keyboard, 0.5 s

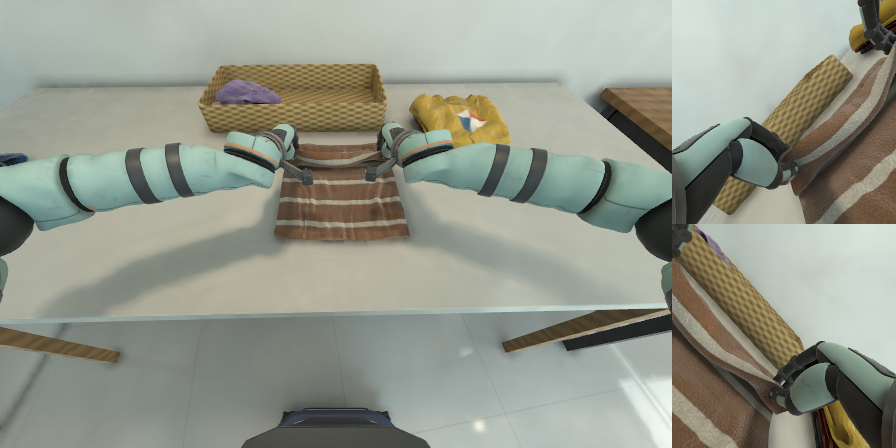R 107 356 456, -5 90 43, -9 -44 89, 1, tips 14 35 102, 18 49 105, 4 48 104. L -96 350 442, 4 90 44, -8 44 -89, 0, tips 15 -36 103, 18 -48 105, 4 -45 103. Base. Head 0 34. Camera 399, 0 81 58, 100 0 0

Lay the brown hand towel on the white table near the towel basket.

R> f7 s6 x1 L> f11 s7
